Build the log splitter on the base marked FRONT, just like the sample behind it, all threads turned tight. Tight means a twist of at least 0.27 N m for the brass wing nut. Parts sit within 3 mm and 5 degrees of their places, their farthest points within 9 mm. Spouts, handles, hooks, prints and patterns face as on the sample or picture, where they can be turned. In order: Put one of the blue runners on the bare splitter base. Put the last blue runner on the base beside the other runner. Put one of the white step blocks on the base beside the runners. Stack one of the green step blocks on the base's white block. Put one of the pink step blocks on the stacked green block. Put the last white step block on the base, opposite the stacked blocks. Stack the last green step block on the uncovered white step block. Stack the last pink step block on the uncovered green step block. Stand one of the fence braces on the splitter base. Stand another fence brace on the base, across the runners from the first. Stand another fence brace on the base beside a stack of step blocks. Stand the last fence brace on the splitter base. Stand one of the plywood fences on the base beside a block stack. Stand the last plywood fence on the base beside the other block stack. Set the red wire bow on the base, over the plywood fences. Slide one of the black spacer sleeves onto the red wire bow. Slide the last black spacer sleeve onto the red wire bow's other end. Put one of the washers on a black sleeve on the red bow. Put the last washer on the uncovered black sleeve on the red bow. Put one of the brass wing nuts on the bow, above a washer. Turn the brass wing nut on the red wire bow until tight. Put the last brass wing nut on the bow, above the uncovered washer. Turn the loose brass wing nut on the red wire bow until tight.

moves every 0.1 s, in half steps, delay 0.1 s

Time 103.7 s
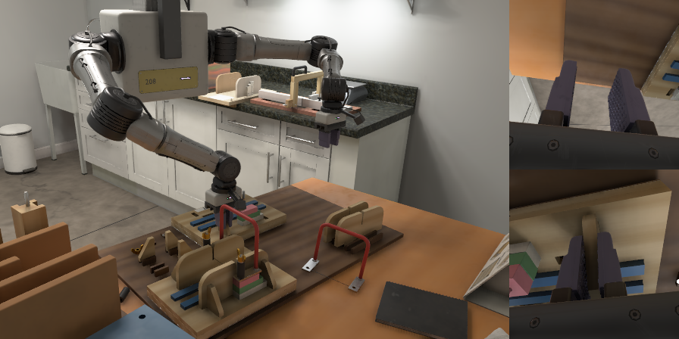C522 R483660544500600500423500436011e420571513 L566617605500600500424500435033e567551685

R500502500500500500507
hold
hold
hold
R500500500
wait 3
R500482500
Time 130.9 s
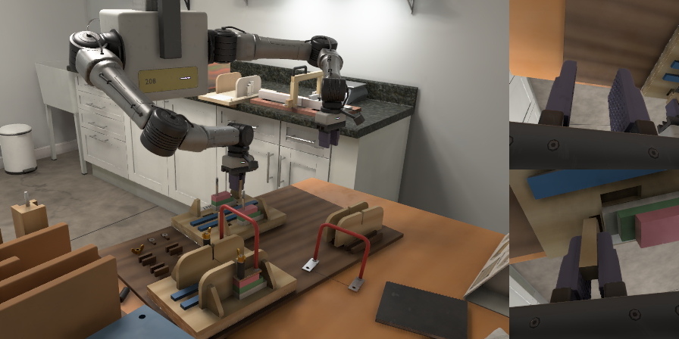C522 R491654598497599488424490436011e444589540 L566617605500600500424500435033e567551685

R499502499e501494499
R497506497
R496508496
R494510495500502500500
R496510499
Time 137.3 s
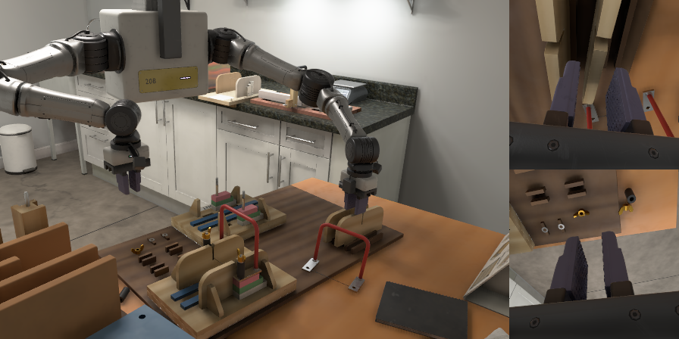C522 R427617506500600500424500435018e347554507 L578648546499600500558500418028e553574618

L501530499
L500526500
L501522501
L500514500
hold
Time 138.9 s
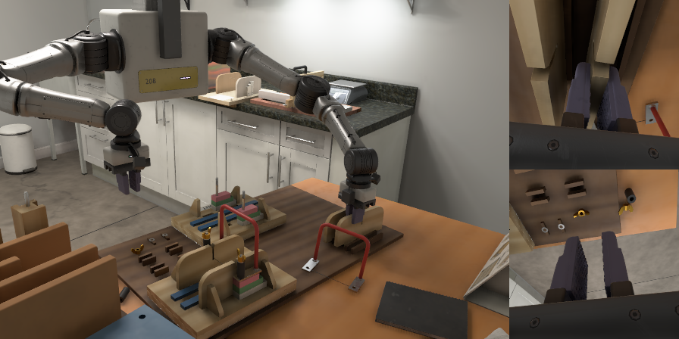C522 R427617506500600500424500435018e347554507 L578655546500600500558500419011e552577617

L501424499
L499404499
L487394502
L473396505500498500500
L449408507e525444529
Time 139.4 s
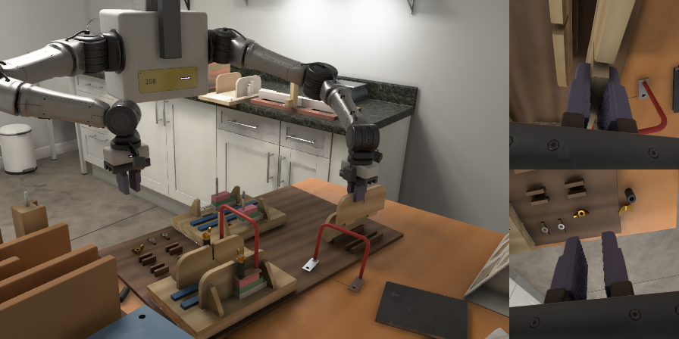C522 R427617506500600500424500435018e347554507 L576633546500600499558499419011e560563624

L428424510501498499500e519452529
L408444513500498497500
L397462516499498499500
L392476516499498499500
L390484515499496499500
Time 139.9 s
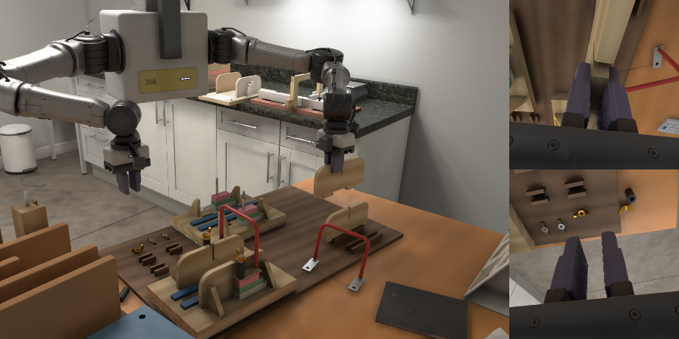C522 R427617506500600500424500435018e347555507 L554616549503600498560497420011e563555630

L389486514497496497500
L389486514e492490479
L390486515499498499500
L390484515500498497500
R500502500 L390486515498498496500
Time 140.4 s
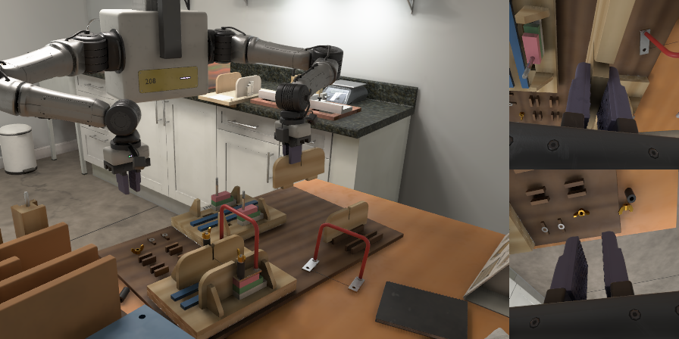C522 R427617506500600500424500435018e347554507 L525612554505600496562494422011e561554625

L390486515497498497500
L392494516499498499500
L393506515499496499500
L407524512
L425540510500498497500e464526453
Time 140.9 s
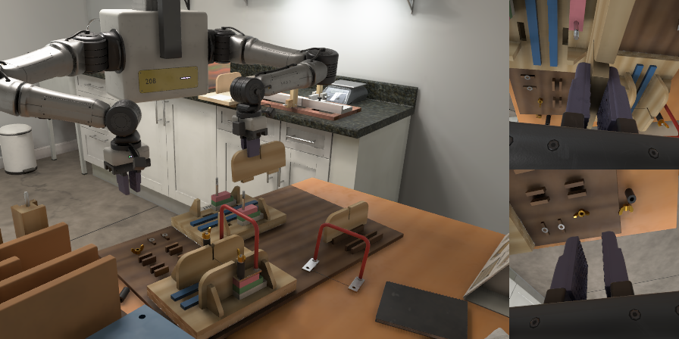C522 R427617506500600500424500435018e347554507 L496611558508600495564491424011e553557611

L448556509e472528466
L468566505
L485572502
L494574500
L499578501
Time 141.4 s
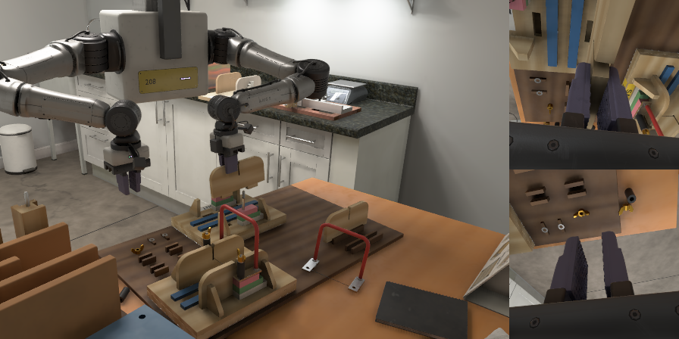C522 R427617506500600500424500435018e347555507 L486628559509599495564490424011e548567606

L500574500
L500562500
L500544500
L501524501
hold
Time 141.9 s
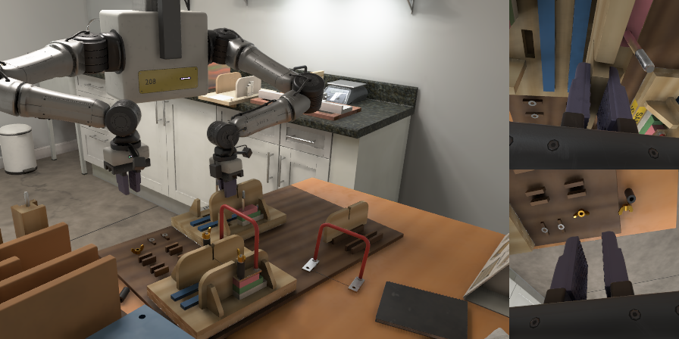C522 R427617506500600500424500435018e347555507 L486644559509599495564490424011e545576607

hold
hold
L501500499
L504504496
L504508493499498499500
L504508493
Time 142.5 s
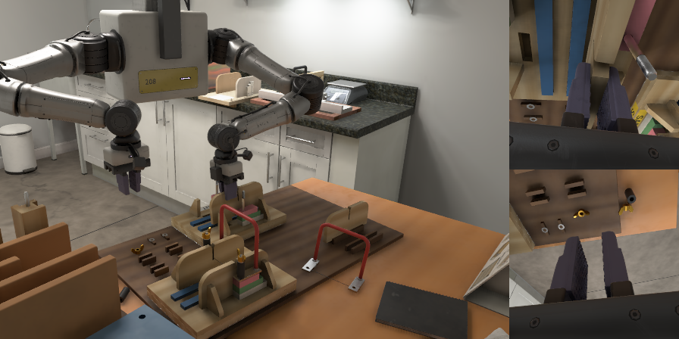C522 R427617506500600500424500435018e347555507 L486645559509599495564490424011e545576607

L503508494
L501506496
L496508499
L496506499501500501500
L500506497503500506500
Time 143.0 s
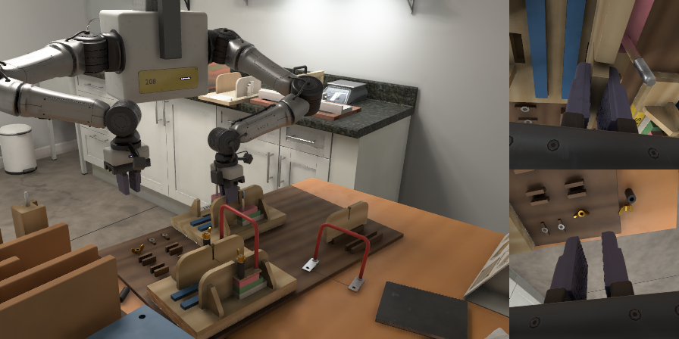C522 R427617506500600500424500435018e347555507 L486647557510599494565489425011e544577607

L504508496505500510500
L506510497506500511500
L506512497505500510500
L507512498505500510500
L504514501
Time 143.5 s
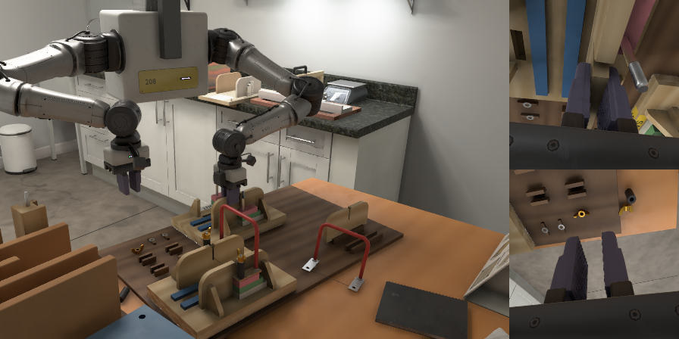C522 R427617506500600500424500435018e347555507 L488648556501600498565498424011e546578609

L502518504
L502522507500500500500
L502522507
L502524510e499508504
L503526511e497508503
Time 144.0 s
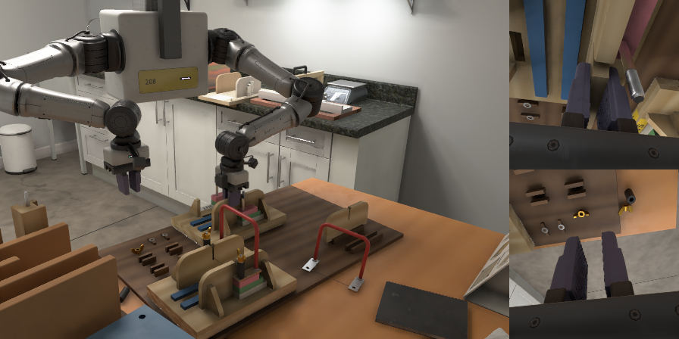C522 R427617506500600500424500435018e347554507 L488650556500600499565500424011e546579609

L503528511e499510504
L503532514
hold
hold
hold
L502516507
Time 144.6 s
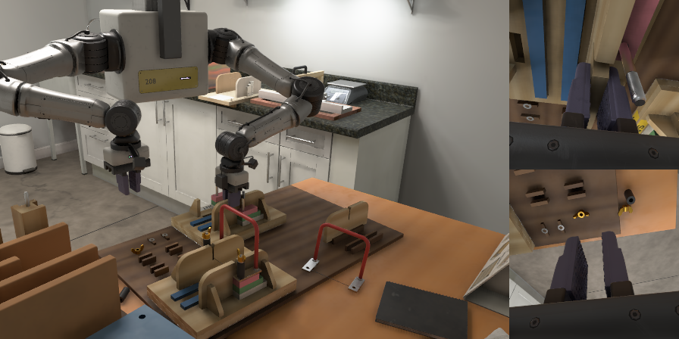C522 R427617506500600500424500435018e347554507 L488650556500600499565500424011e546578609

L500504500500500500510
L500500500500500500509
hold
hold
hold
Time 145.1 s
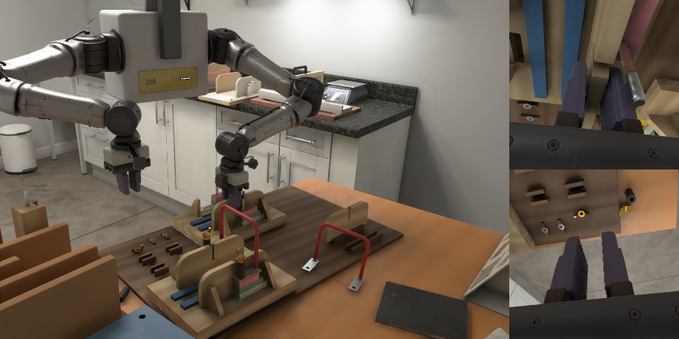C522 R427617506500600500424500435018e347554507 L488650556500600500565500424020e546578609

hold
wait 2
L500480500
L500456500
L507426498
L515408498
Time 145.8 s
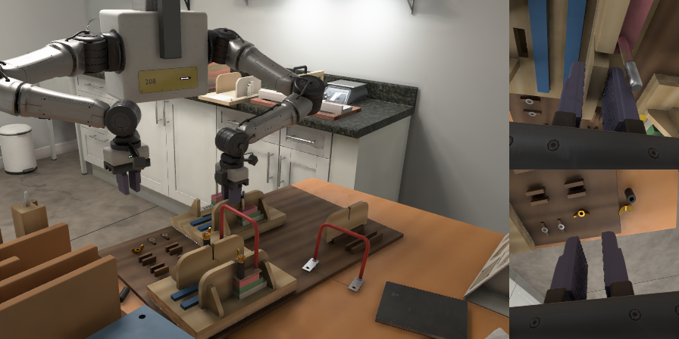C522 R427617506500600500424500435018e347554507 L488643557500600500565500424020e548574609

L544412497
L572432496500500500508e539448537
L596466497e538462547
L606496495e534480551
L609518495e527494547
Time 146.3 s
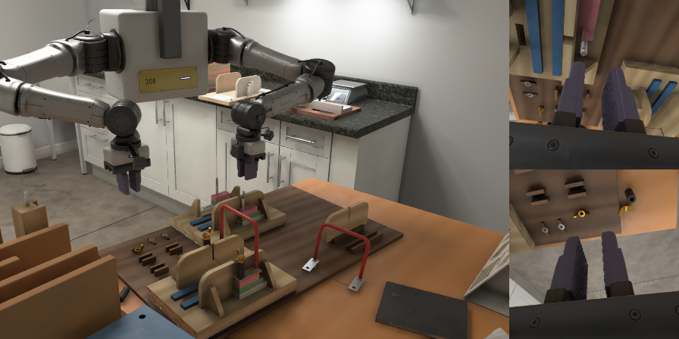C522 R427617506500600500424500435018e347554507 L505626555500600499565499424022e557563619

L609526495
L607528493
L607530493
L607530493
L609530495501500499500
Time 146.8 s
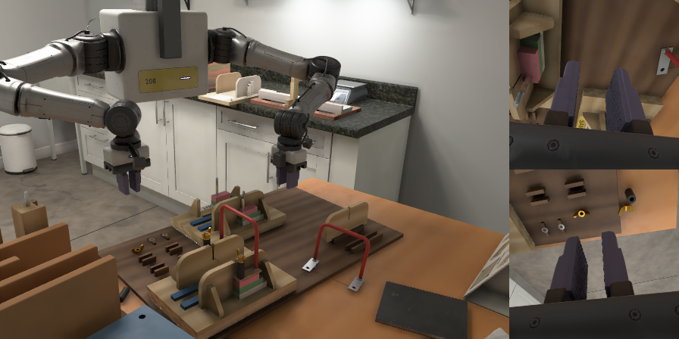C522 R427617506500600500424500435018e347554507 L534633554500600499565500424028e561564628

L609530495
L606530495
L604530494e496510496
L595532493e492508488
L566532496e491516486
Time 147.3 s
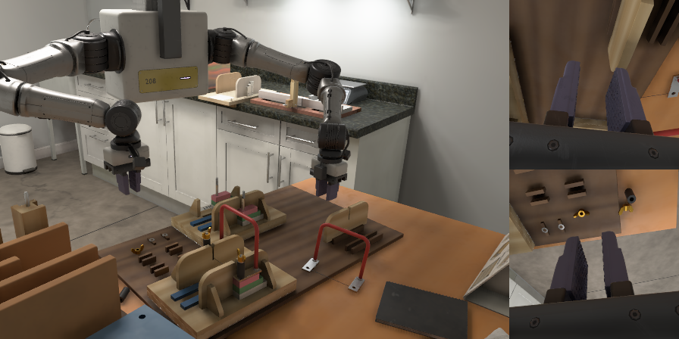C522 R427617506500600500424500435018e347554507 L563641552500600500565500424028e561567628

L535530497e491518489
L514520500
hold
hold
hold
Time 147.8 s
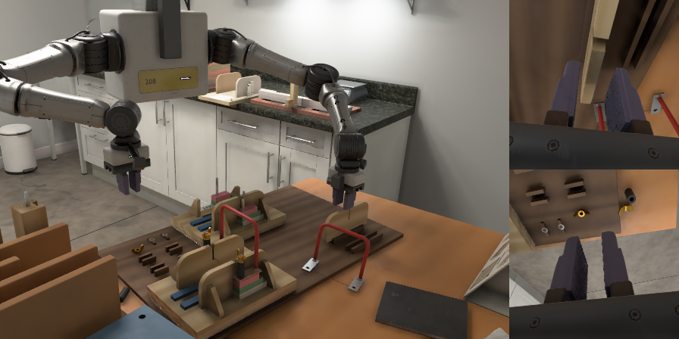C522 R427617506500600500424500435018e347554507 L570647552500600500565500424028e559570627

L500512500
L500524500
L500530500500502500500
L500530500
L503528500
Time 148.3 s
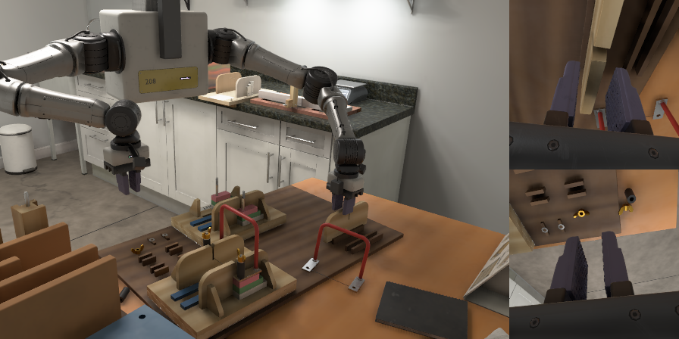C522 R427617506500600500424500435018e347554507 L570652552500600500565500424028e558573626

L500522500
L499512499
hold
hold
L501500501500500500472
hold
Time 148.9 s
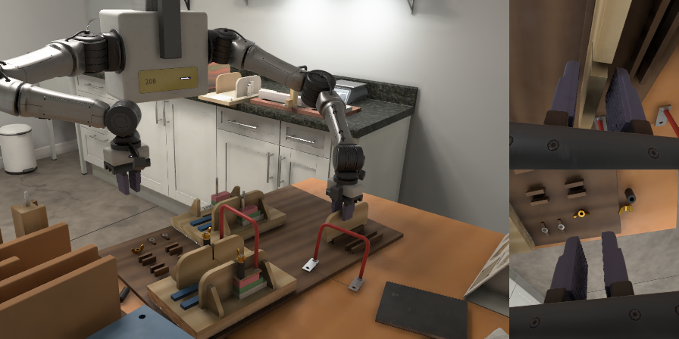C522 R427617506500600500424500435018e347554507 L570655552500600500565500424028e557575625

hold
hold
hold
hold
hold
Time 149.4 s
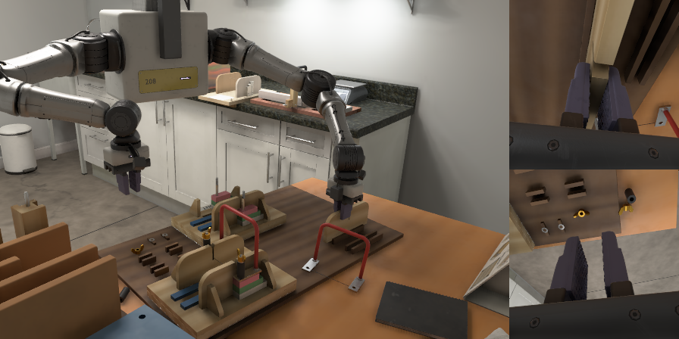C522 R427617506500600500424500435018e347554507 L570655552500600500565500424012e557575625

hold
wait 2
L500478500
L500454500
L501424499
L501404499e522444518
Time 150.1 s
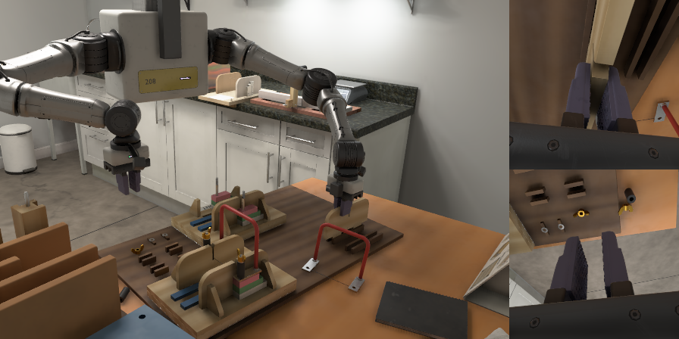C522 R427617506500600500424500435018e347554507 L570649552500600500564500424011e559570628

L496392499e522438518
L489390503e519444521
L465400508501500501500e516450521
L442414512503500503500e513452518
L417438516504500501500e509468517
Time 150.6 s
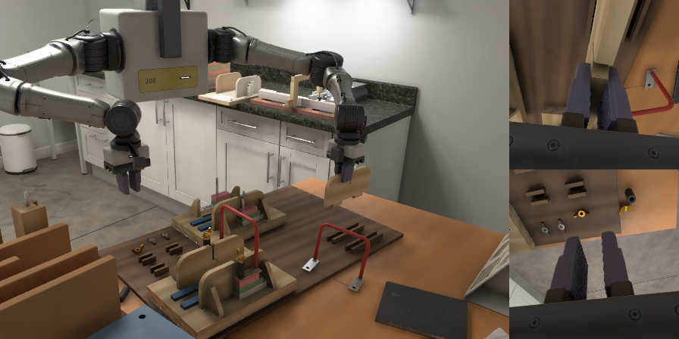C522 R427617506500600500424500435018e347554507 L565622553500600500565500424011e564555633

L400458519504500501500e505482510
L393478521504500501500e500490497
L392492522504500504500e497496489
L389498522504500504500
L386498522
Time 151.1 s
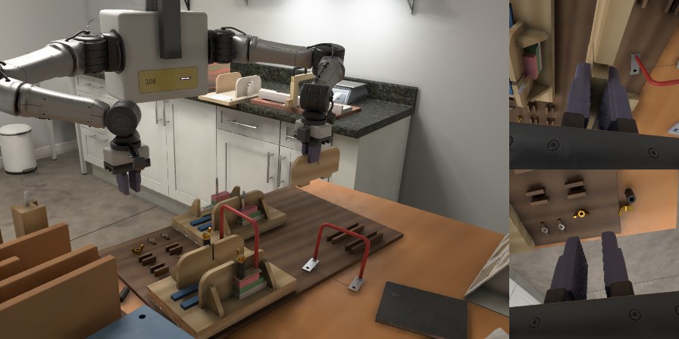C522 R427617506500600500424500435018e347555507 L539613559499600503565503424011e564553633

L388498521504500501500
L389498522
L389498522503500503500
L389498522504500504500e477504451
L389500522506500503500e471504443
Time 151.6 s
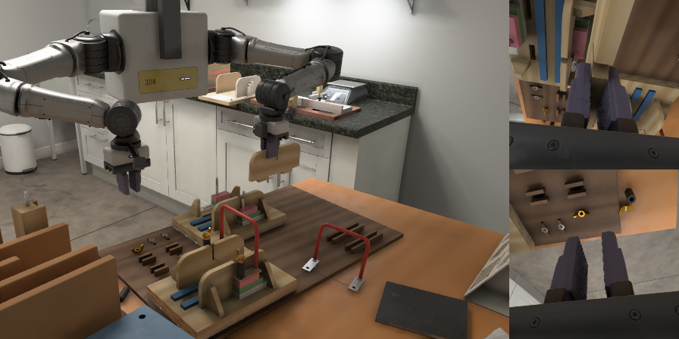C522 R427617506500600500424500435018e347555507 L509613565498600506565506424011e560554623

L390504521504500501500e467508439
L396518521504500501500
L404532520
L424546517503500503500
L447556510
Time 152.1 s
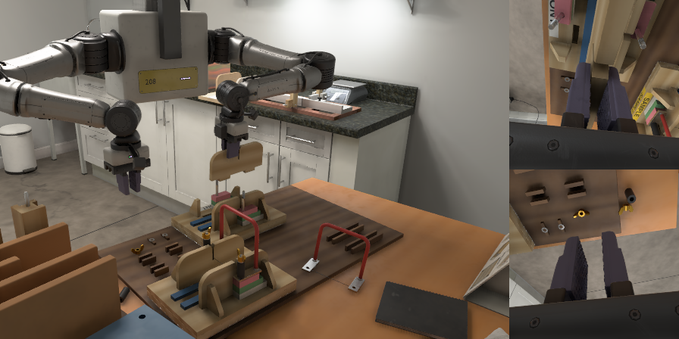C522 R427617506500600500424500435018e347555507 L482617570497600509565509424011e551561608

L468566505
L480572504
L493574502
L499574501
L500562500
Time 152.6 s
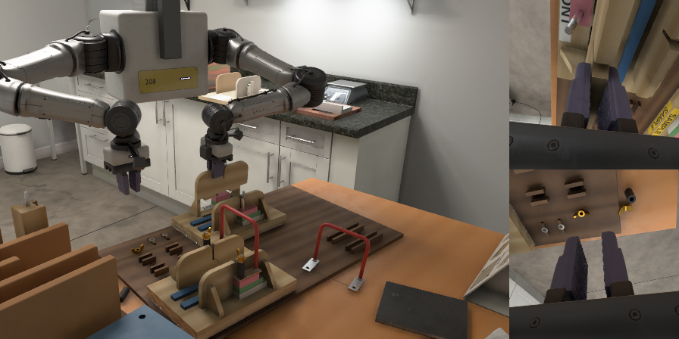C522 R427617506500600500424500435018e347555507 L475636571496599510565511425011e546573607

L500546500
L501522499
hold
hold
hold
L500500500
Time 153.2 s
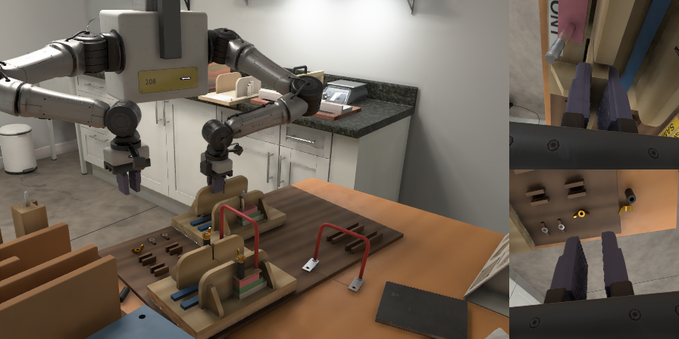C522 R427617506500600500424500435018e347555507 L475644571496599510565510424011e545577607

L500502503
L499506504
L497506506
L495508506
L496508502
L496508496
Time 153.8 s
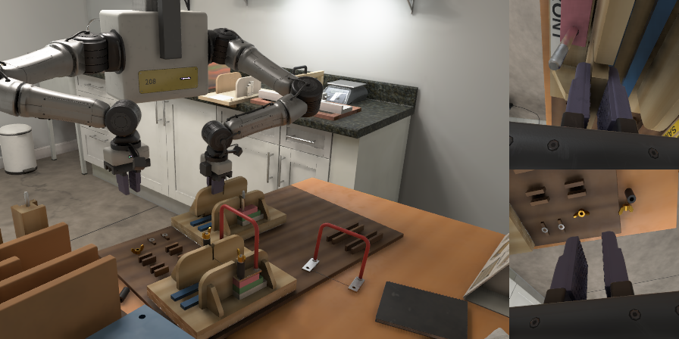C522 R427617506500600500424500435018e347555507 L474646573496599510565510424011e544578608

L497506494499500499500e496496493
L497506500494500497500
L499506504490500496500
L497508506490500496500
L496510507490500496500
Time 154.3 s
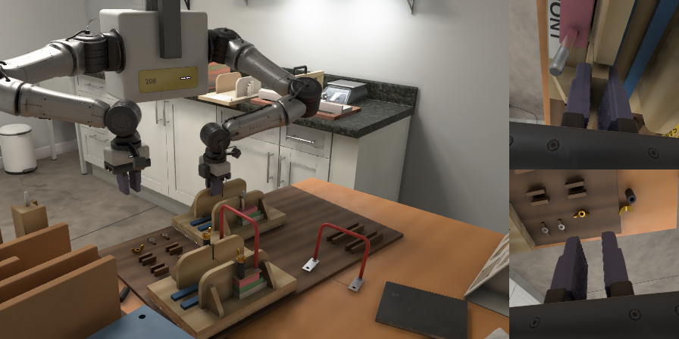C522 R427617506500600500424500435018e347554507 L474647573498600506565506424011e544578607

L496510507490500496500
L499512507491500497500
L500514506
L500518506
L502520507
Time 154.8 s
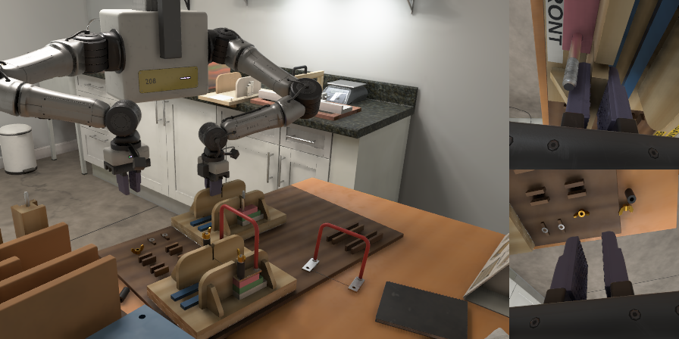C522 R427617506500600500424500435018e347554507 L473648574501600500565499424011e544580608

L502522510
L502522510
L503524511
L505528513
hold
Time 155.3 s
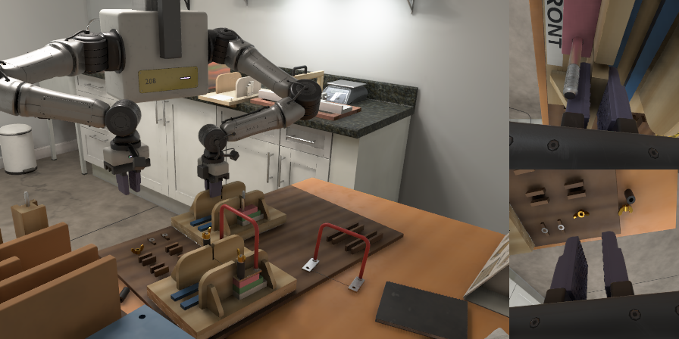C522 R427617506500600500424500435018e347554507 L473650574501600499565499424011e544580608

hold
L502514507
L501504501500500500510
L500500500500500500509
hold
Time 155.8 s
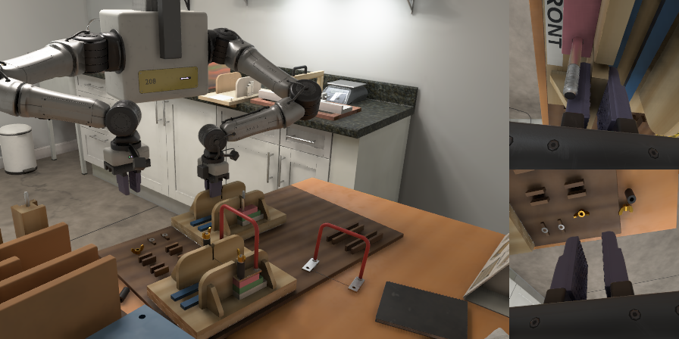C522 R427617506500600500424500435018e347555507 L473650574501600499565499424011e544580608

hold
hold
hold
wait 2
L500484500
L500466500
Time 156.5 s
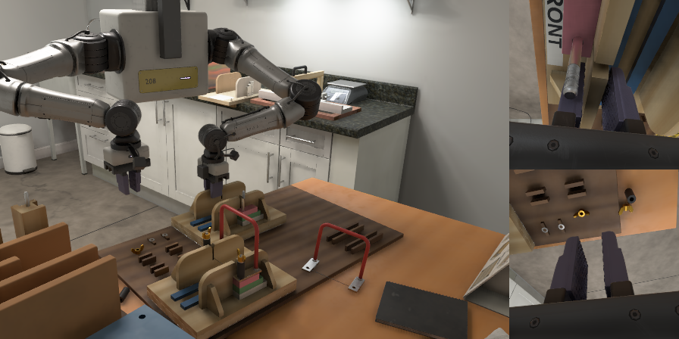C522 R427617506500600500424500435018e347554507 L473649574501600499565499424020e544580608

L500440500
L500424500e512452490
L500416500
L500420500
L500438500
